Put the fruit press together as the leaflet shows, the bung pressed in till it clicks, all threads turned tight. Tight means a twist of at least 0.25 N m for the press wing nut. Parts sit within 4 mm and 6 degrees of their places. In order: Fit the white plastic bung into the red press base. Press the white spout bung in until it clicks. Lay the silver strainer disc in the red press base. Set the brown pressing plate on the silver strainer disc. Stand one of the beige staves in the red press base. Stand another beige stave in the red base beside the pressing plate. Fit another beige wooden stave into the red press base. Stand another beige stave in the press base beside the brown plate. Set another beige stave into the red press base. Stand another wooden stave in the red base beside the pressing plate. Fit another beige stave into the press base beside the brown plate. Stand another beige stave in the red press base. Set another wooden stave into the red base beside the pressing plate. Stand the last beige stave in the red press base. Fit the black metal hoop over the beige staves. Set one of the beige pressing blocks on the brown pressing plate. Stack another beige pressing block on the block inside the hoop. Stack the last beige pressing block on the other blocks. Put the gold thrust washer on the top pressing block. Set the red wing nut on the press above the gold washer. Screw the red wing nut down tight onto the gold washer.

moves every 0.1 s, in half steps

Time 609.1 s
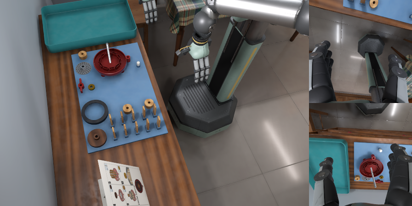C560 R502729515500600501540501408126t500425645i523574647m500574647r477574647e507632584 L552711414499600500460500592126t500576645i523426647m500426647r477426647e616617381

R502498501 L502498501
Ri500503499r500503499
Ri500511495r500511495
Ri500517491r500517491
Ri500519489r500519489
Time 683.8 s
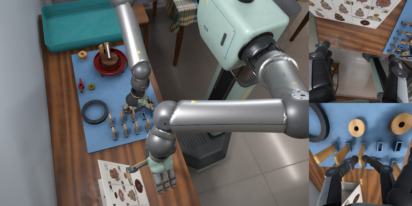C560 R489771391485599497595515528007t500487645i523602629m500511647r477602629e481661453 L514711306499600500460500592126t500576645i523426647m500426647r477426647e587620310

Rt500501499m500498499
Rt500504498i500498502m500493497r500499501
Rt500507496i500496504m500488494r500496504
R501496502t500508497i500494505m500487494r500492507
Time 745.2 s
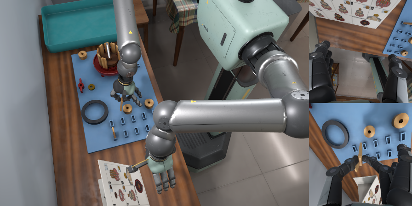C560 R477751398484599500599516501003t500489645i523584643m500510647r477584643e480648461 L514711306499600500460500592126t500576645i523426647m500426647r477426647e587620310

R488496604500530500500e482486578
R488496603500530500500
R488498604502530499500i500497501
R486498604502530499500
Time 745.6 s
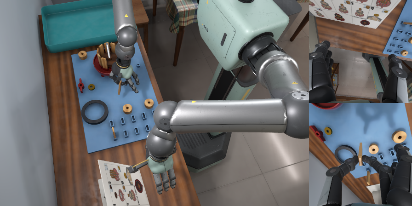C560 R474751420485599504596516478003t500489645i523579644m500510647r477584643e476646479 L514711306499600500460500592126t500576645i523426647m500426647r477426647e587620310

R486496602500530500500
R486496604500530500500e502498590
R488498603500528500500e508500585
R488496603500528500500e513502589
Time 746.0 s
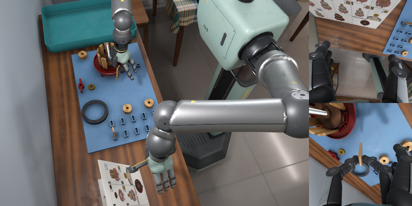C560 R470750442486599506589516458003t500489645i523578645m500510647r477584643e476646500 L514711306499600500460500592126t500576645i523426647m500426647r477426647e587620310

R488496604500530500500e518506592
R486496602500530500500e523506589
R488506588502526501500
R492522566502518501500
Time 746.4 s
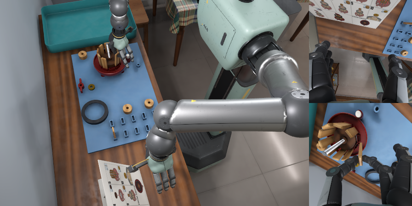C560 R467751462487599509579516440003t500489645i523578645m500510647r477584643e481648519 L514711307499600500460500592126t500576645i523426647m500426647r477426647e587620310

R496524538500510500500
R498512514500504500500
hold
R502498499502500501500
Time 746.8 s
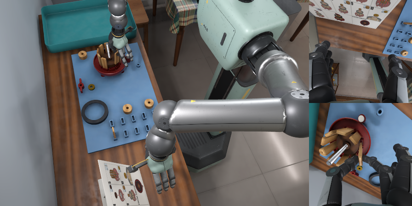C560 R467754465488599510577516438003t500489645i523578645m500510647r477584643e482650523 L514711306499600500460500592126t500576645i523426647m500426647r477426647e587620310

hold
hold
hold
R501512502
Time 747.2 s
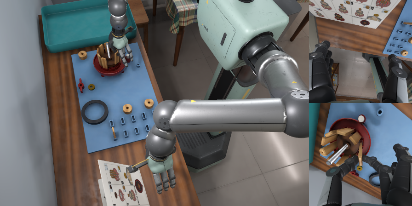C560 R467754465488599510577516438003t500489645i523578645m500510647r477584643e482650522 L514711306499600500460500592126t500576645i523426647m500426647r477426647e587620310

R501526502
R501524502
R503516503
R502512501
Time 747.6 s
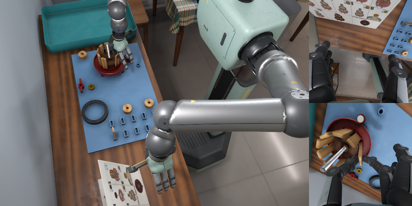C560 R467759465488599510577516438003t500489645i523578645m500510647r477584643e481653522 L514711306499600500460500592126t500576645i523426647m500426647r477426647e587620310

R501510502
R498506506
R493502509
R491502510
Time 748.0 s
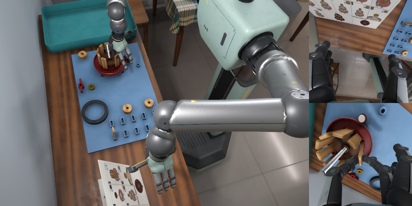C560 R466760466488599510577516438003t500489645i523578645m500510647r477584643e481654522 L514711306499600500460500592126t500576645i523426647m500426647r477426647e587620310

R493506510
R496514507
R499520502
R502514501
